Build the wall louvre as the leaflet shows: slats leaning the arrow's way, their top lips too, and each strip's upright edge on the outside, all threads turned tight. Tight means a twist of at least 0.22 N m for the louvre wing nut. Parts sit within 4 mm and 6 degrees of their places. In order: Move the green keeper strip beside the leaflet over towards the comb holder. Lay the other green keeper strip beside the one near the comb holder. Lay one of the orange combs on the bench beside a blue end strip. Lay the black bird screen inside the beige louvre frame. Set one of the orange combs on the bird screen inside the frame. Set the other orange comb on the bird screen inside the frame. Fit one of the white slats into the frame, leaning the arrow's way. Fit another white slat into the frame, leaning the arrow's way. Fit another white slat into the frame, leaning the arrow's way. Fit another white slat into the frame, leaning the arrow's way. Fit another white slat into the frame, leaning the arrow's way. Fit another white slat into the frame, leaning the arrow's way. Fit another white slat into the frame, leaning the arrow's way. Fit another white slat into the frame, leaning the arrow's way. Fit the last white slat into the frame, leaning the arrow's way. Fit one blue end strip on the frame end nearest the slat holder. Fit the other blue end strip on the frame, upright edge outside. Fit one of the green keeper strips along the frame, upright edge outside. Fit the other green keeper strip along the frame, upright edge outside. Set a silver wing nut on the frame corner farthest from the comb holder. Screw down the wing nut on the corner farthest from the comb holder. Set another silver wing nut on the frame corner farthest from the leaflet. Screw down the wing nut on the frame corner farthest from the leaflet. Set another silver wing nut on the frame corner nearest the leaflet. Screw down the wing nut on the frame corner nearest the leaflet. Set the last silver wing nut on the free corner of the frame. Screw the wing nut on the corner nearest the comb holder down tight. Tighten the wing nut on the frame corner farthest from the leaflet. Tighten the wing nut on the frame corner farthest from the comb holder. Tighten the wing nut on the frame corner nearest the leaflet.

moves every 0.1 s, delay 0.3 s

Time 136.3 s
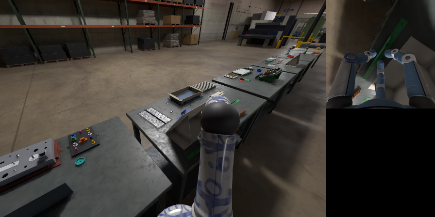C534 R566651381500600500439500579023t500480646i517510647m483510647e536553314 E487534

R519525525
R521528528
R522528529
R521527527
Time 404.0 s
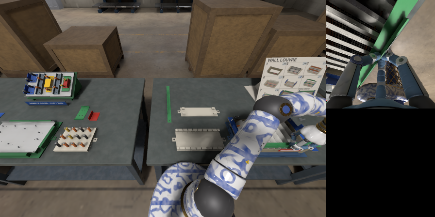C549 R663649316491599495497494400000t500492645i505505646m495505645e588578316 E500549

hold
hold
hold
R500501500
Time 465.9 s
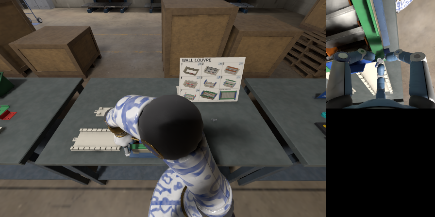C549 R455655319500600501429500430037t500473633i523513632m477514632e503541276 E500549

R498500498t500495505i501501505
R498500498t500497502
R497499497t500500499
R497497495
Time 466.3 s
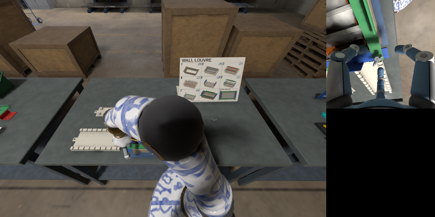C549 R454655318500600501429500430072t500456647i539522646m462522646e502541276 E500549

R499496489t500501500
R500496482
R495496480
R488496479
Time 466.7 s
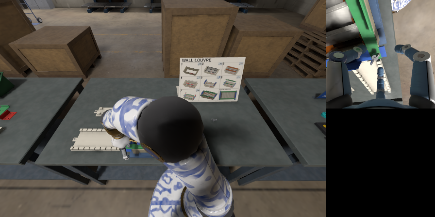C549 R453654316500600501429500430072t500456646i538522646m462522647e503541275 E500549

R482496487e490503494
R479497495499500500500e487506496
R482497504t500504499e487507502
R487498514t500505499
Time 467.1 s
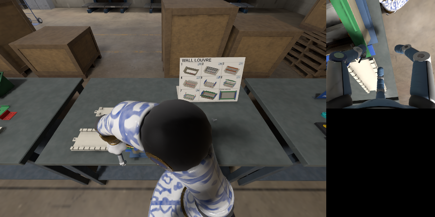C549 R450653309500600501429501430074t500453647i538522646m462522647e502540272 E500549

R495499520t500504499
R504500522
R511500518
R517500512t500496501
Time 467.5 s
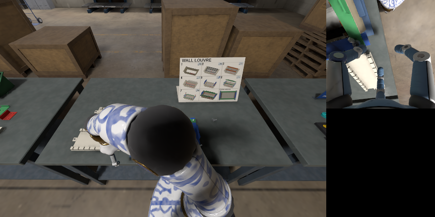C549 R444652312500600500429500430070t500459646i538522646m462522647e498543273 E500549

R519500503t500494501
R517500494t500494501
R511500486t500494501
R504500481
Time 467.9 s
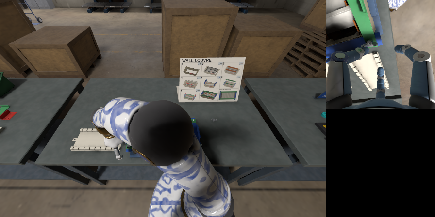C549 R449652317500600500429500429070t500460646i538522646m462522647e501542275 E500549

R496500480t500498500
R489500483t500501500
R484500490
R482500498t500505500
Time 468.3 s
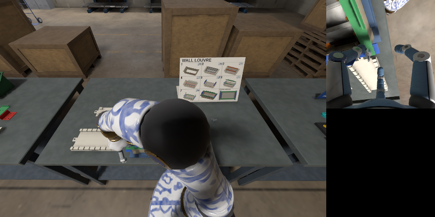C549 R452652311500600501429500429075t500452647i538522646m462522647e504540272 E500549

R484500507t500507499
R488500516t500507499
R496500521t500505499
R505500522t500502500
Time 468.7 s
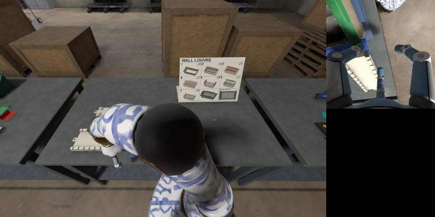C549 R445652308500600500429500430075t500452647i538522646m462522647e500542272 E500549

R512500517t500499500
R517500512t500496501
R518500503t500494501
R517500493t500493501
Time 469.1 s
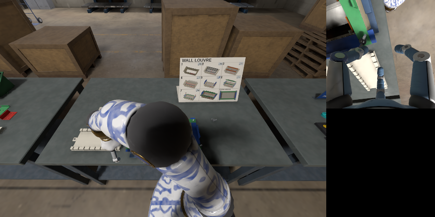C549 R446652316500600500429500430068t500462645i538522646m462522647e499543276 E500549

R511500485t500494501
R504500480e504496489
R494499480
R488500483
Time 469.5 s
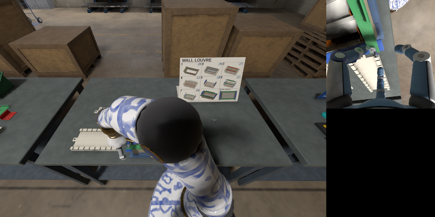C549 R452652315500600500429500429072t500456646i538522646m462522647e504540274 E500549

R484500492t500503500
R482500500t500505499
R484500508t500506499
R489500516t500506499
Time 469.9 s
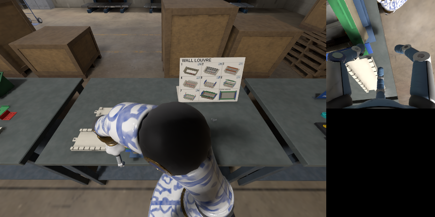C549 R448652308500600501429500430076t500451647i538522646m462522647e502541271 E500549

R497500521t500504500
R505500521
R513500517
R518500511t500496501
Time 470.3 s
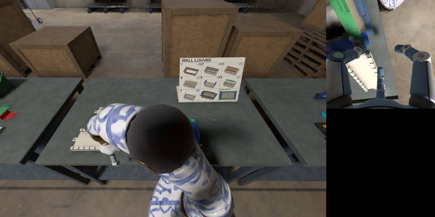C549 R443652312500600500429500430071t500458646i538522646m462522647e498543274 E500549

R518500501t500495501
R516500492t500494501
R510500484t500495500
R503500480t500496500
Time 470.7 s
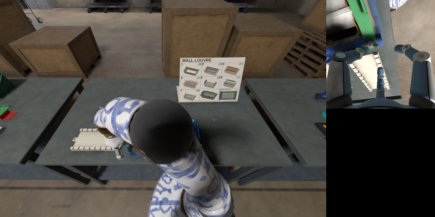C549 R449652317500600500429500430070t500460646i538522646m462522647e501542275 E500549

R494499480
R487500484
R483500492t500503499
R483500500t500505499
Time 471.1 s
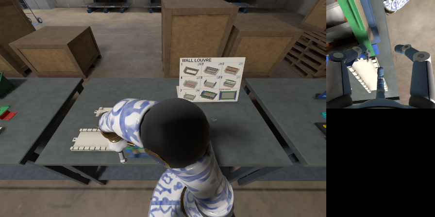C549 R451652309500600501429500429075t500452647i538522646m462522647e504540272 E500549

R485500509t500507499
R490500517t500506500e488507504
R498500521t500505500e493505505
R506500521
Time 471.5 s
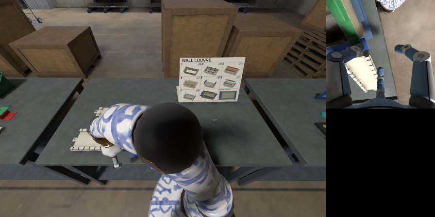C549 R444653309500600500429500430074t500454646i538522646m462522647e499542273 E500549

R513500517t500499500
R517500510t500496501
R518500500t500494501
R516500492t500493501
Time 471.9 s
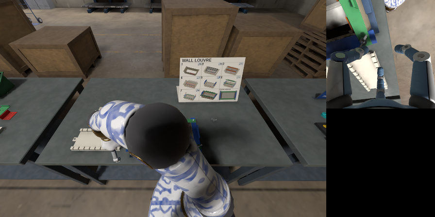C549 R445653316500600500429500430068t500462646i538522646m462522647e499543275 E500549

R510500485t500494501
R503500481t500496501
R494499482
R490500487t500501500
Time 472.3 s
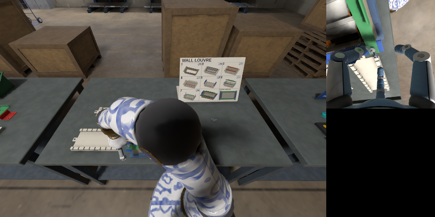C549 R452653315500600500429500429072t500456647i538522646m462522647e503540274 E500549

R492500493t500503499
Rt500505499
Rt500507499
Rt500509499
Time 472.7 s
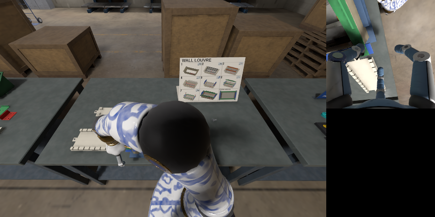C549 R449653308500600501429500429076t500450647i538522646m462522647e503540272 E500549

Rt500510499
Rt500510499
Rt500510499
Rt500506499i499499499m501500499
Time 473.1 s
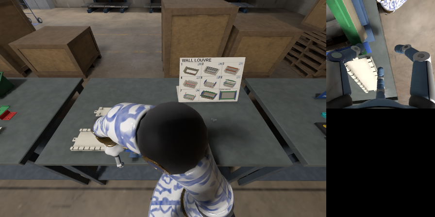C549 R449653308500600500429500430076t500451647i538522646m462522647e503540272 E500549

R499492500t500501500i494497493m506497493
R500480500500501500500t500499500i490494486m510494486
R511477506500507500500i490494488m510495488
R528485515500515500500i491495493m509495493
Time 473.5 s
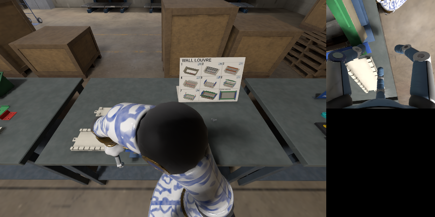C549 R449652308500600500429500430071t500453647i536521644m464521645e503540272 E500549

R543493523500522500500t500501500i498499500m502499500
R553496527500528500500t500510499i495497497m504497497
R557497529500530499500t500503500i497499500m503498499
R559498530500531499500t500505495i495497500m505497499
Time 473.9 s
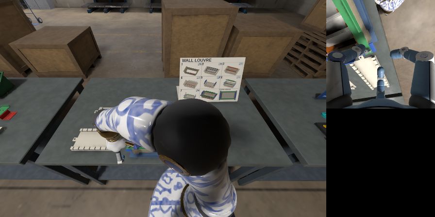C549 R457645312500600500419500442054t500453647i525514633m475515633e513536271 E500549

R559498530500531499500t500505492
R560498530500531499500t500493501
R559498530500531499500t500495504
R559498530500532499500t500501499
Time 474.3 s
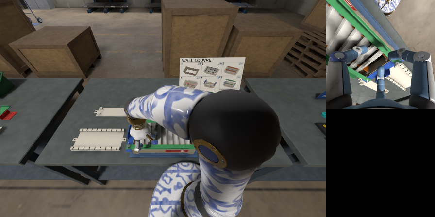C549 R482644324500600500401500483044t500460644i521512633m479512633e524534272 E500549

R559498530500532499500t500510492
R560498530500531499500t500516488e496503511
R560498531500531499500i499499499m502499499e491504516
R559498531501531499500t500509494i491495495m509495495e489506522
